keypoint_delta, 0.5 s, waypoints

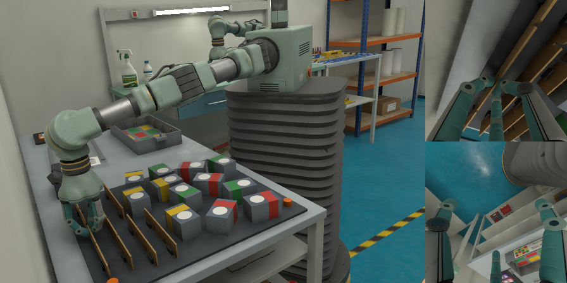R 16 278 1668, 0 100 0, -55 0 -83, 142, tips 0 -82 147, 71 41 147, -71 41 147. L -317 439 681, 0 100 0, -3 0 100, 0, tips 0 7 146, 8 -5 147, -5 -2 146. Base. Camera 478, -3 34 94, 100 8 0

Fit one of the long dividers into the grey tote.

R500500500 L501435546499500516500500484t500483489i475514482m522512483
